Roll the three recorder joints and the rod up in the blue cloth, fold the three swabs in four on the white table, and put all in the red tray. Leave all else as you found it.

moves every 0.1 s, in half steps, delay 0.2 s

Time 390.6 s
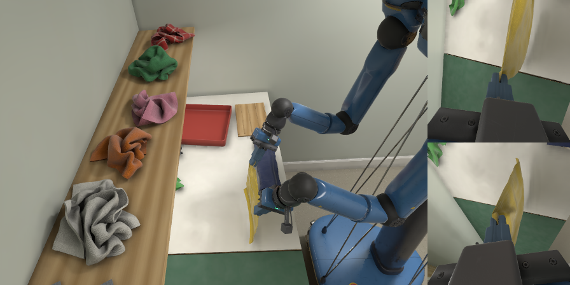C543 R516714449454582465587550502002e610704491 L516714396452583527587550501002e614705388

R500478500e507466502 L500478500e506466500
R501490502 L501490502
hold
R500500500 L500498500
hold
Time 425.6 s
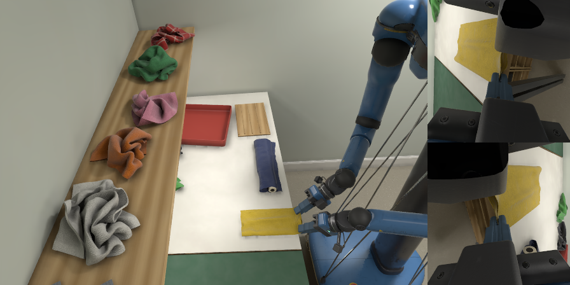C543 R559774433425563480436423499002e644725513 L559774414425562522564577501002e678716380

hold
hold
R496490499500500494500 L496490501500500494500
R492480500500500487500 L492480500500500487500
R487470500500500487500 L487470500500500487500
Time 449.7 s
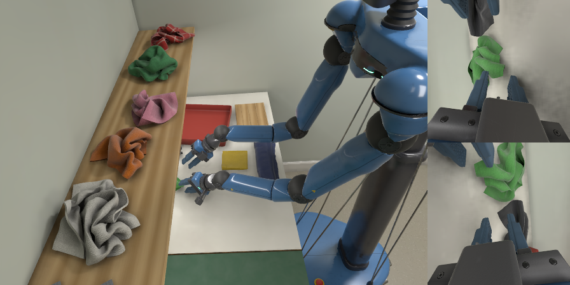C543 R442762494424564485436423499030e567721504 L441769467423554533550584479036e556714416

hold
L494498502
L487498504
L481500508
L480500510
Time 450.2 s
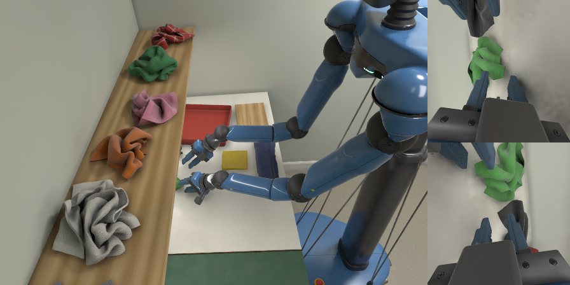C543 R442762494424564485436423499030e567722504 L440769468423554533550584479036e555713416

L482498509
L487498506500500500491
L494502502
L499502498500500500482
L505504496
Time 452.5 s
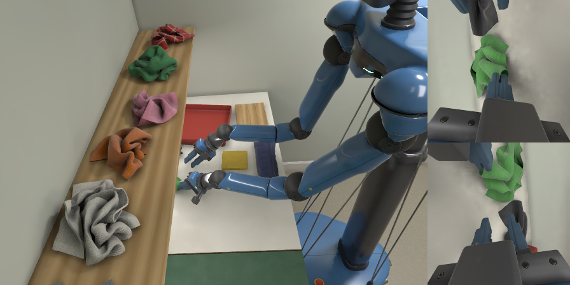C543 R447759493424564485436423499030e571723504 L438767467423554533550584479002e553712416

R541490477483500499500 L517466466510496499500
R543490477483500499503 L520464463510494499500
R546490474484498501500 L525464457512494499500
R549490469484498501500 L528462454512496499500
R552490466485500498500 L530462454510496499500
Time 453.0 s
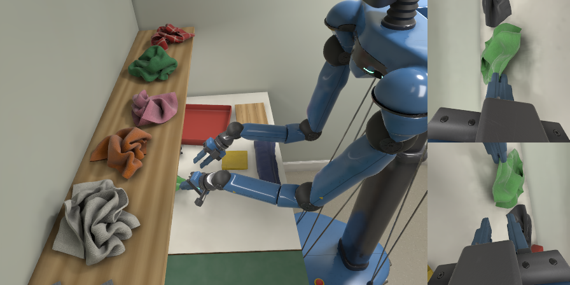C543 R458755487425562478435424508030e582725504 L443757458422553534552584486002e563718410

R552492466485500498500 L530462452510494499500
R552492466483498499500 L530464454510494497500
R552492466484498501500 L530464454510496497500
R551494466484500501500 L534462452
R551494466483500499503 L540458451502498499500
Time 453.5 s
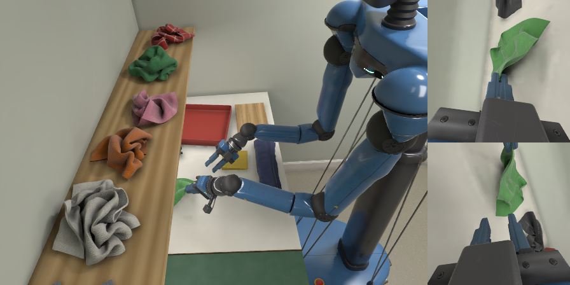C543 R474752477425558467435427520033e599726505 L452746444422551536554584499002e576723402

R549494467483500499500 L545454447500498500500
R547494467484500501504 L550454444
R543494469484498501500 L553452440498498501500
R539494470483498499505 L553452440
R534496473483500499500 L553454445
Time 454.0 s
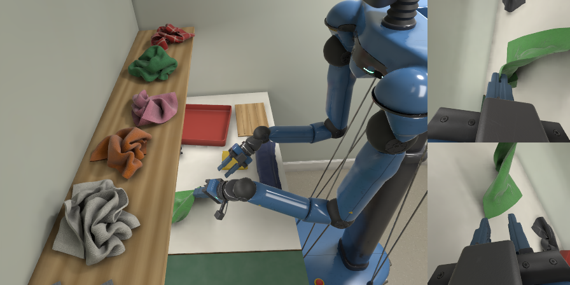C543 R486751469425552459435431531033e609725507 L463735430421551536555584501002e585725398

R531498476485500498500 L549458448
R526498482485498500500 L543462454500498500500
R523498485484498501500 L537468462
R516498489483500499503 L527478471498498501500
R508498493485500498500 L516488483
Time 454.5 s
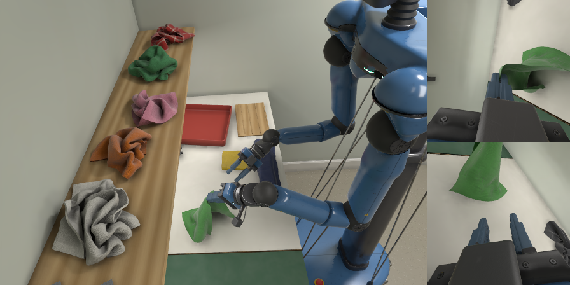C543 R495750461426546451434436540038e617724510 L477723415421551534554584501002e596726397

R503500497492500500500 L506494492
R500500500496500501500
hold
hold
hold
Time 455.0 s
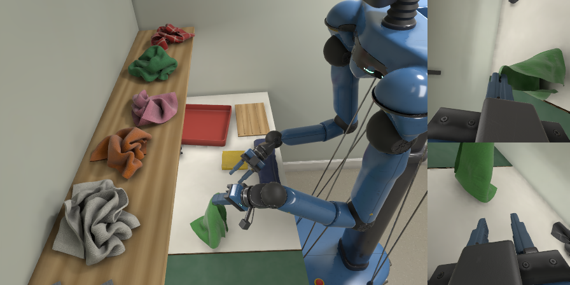C543 R498749460426541446434441547041e619723510 L481719411420551533554584501002e599726397

hold
hold
R500498500
hold
hold
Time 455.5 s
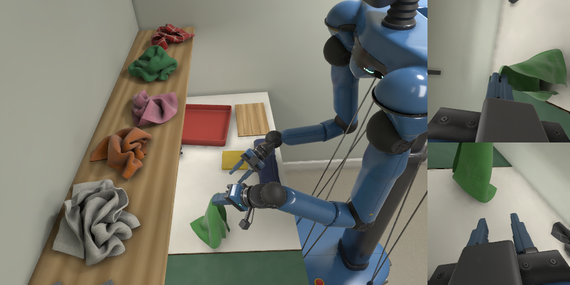C543 R498749460426540446434441547041e619723510 L481719411420551533554584501002e599726397

hold
hold
hold
R500498500
R500490500e500492500 L500490500e500492500
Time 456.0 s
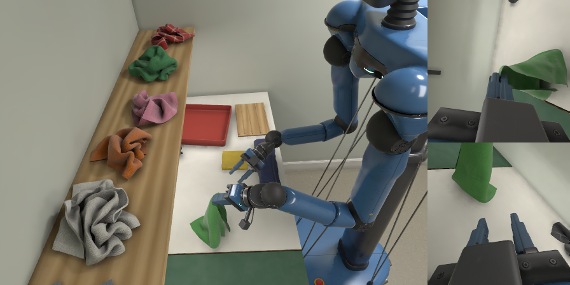C543 R498749460426540446434441547041e619723510 L481719411420551533554584501002e599726397

R500476500e500478500 L500476500e500476500
R500464500e500464500 L500462500e500464500
R500452500e500460500 L502452499e496458499
R502448499e500460500 L502450499e494460500
R502456499e500462500 L500456500e496462499
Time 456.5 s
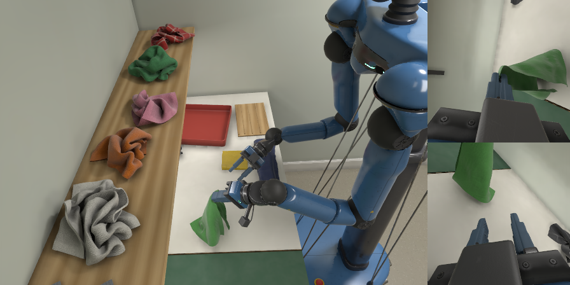C543 R498744460426540446434441547041e619718510 L481714411420551533554584501002e598722397

R500464500e500462500 L500462500e500462500
R500464500e498462501 L500462500e500460500
R500460500e498460501 L500462500e500460500
R500460500e500460500 L500460500e500460500
R500464500e500460500 L501464502e502460499
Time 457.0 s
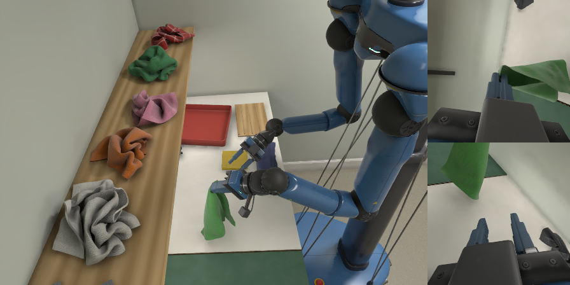C543 R498732460426540446434441547041e619708510 L481702411421551533554584501002e598711397

R500474500e498460501 L500474500e506460500
R500488500e500476500 L500488500e506476500
hold
hold
hold
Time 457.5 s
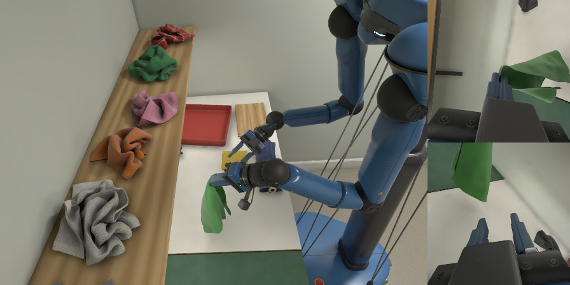C543 R498724460426540446434441547041e619698510 L481694411420551533554584501002e599701397

hold
hold
hold
hold
B496500500
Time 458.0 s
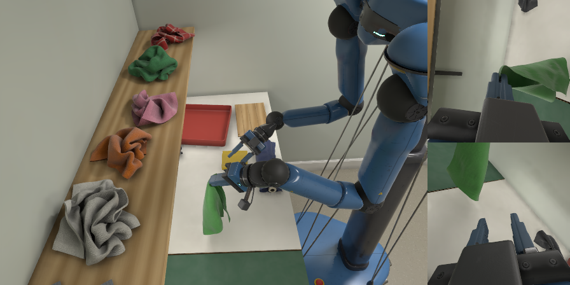C543 R498724460426540446434441547041e619698510 L481694411421551533554584501002e599701397

B484502500
B469504500
B456506500
B447507500
B444508500
